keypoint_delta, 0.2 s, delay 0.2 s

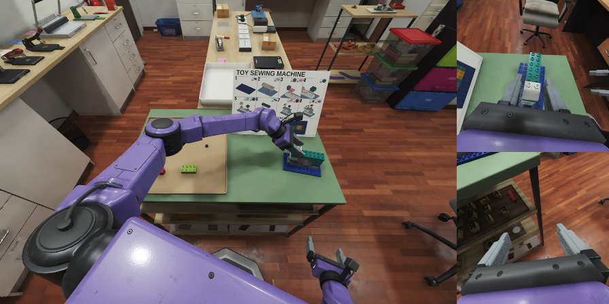R 351 712 88, 32 57 75, 92 0 -39, 94. L 287 544 416, 78 60 -16, -21 0 -98, 44. Base. Head 23 54. Camera 1431, 0 81 59, 100 0 0

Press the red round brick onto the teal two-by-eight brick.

R500500500 L467461494504501501500501514 B500500500
